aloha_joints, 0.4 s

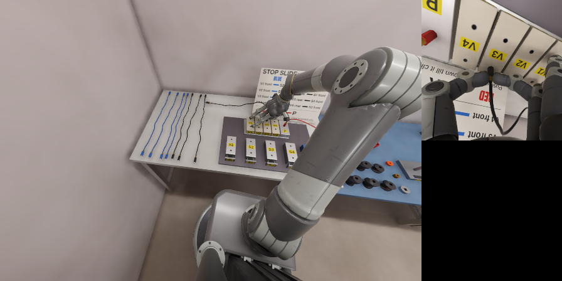R joints 20 31 16 101 -16 47 -131, 652 -44 896, 16 9 -98, -41 91 1, 4, tips 0 -16 159, 30 102 174, 0 11 161, -30 95 176. Torso joints 691. Base. Head 13 57. Camera 8 172 1547, 53 12 -84, 22 -98 0
[0.345, 0.535, 0.283, 1.758, -0.276, 0.828, -2.282, 0.03, 0.000, -0.016, 0.159, 0.030, 0.102, 0.174, 0.000, 0.011, 0.161, -0.030, 0.095, 0.176, 0.691, 0.000, 0.000, 0.000, 0.220, 0.997]

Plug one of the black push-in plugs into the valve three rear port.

[0.345, 0.536, 0.284, 1.758, -0.275, 0.827, -2.282, 0.10, 0.000, -0.021, 0.159, 0.030, 0.104, 0.172, 0.000, 0.017, 0.161, -0.030, 0.098, 0.175, 0.691, 0.000, 0.000, 0.000, 0.219, 0.997]
